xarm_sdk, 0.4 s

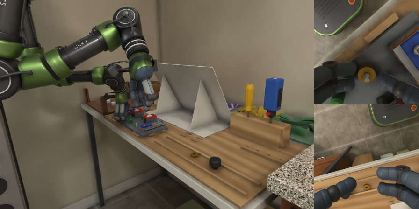R 267 -346 192, 2 0 -100, 19 98 0, 26, tips 0 -22 129, 12 21 130, -12 21 130. L 387 48 27, 3 3 -100, 71 70 4, 28, tips 0 23 129, 12 -22 131, -12 -21 130. Base. Camera -18 -831 366, 54 80 -28, 82 -57 -5
right.set_servo_cartesian([267.0, -345.8, 192.2, 179.9, 1.2, 169.1])
right.set_gripper_position(172)
right.move_thumb(0.0, -21.6, 129.1)
right.move_index(11.5, 20.9, 130.2)
right.move_middle(-11.5, 21.1, 130.1)
left.set_servo_cartesian([387.0, 48.1, 27.2, 177.7, 0.0, 134.9])
left.set_gripper_position(186)
left.move_thumb(0.0, 23.2, 129.0)
left.move_index(11.5, -21.6, 130.6)
left.move_middle(-11.5, -21.5, 130.2)
base.move(0.0, 0.0, 0.0)

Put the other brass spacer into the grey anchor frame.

right.set_servo_cartesian([325.6, -361.5, 142.0, 180.4, 0.9, 178.6])
right.set_gripper_position(184)
right.move_thumb(0.0, -22.7, 129.7)
right.move_index(11.5, 21.6, 130.5)
right.move_middle(-11.5, 21.8, 130.5)
left.set_servo_cartesian([396.0, 102.6, 82.1, 178.3, 0.2, 145.7])
left.move_thumb(0.0, 23.6, 129.1)
left.move_index(11.5, -21.7, 130.5)
left.move_middle(-11.5, -21.6, 130.1)
base.move(0.0, -0.1, 0.0)
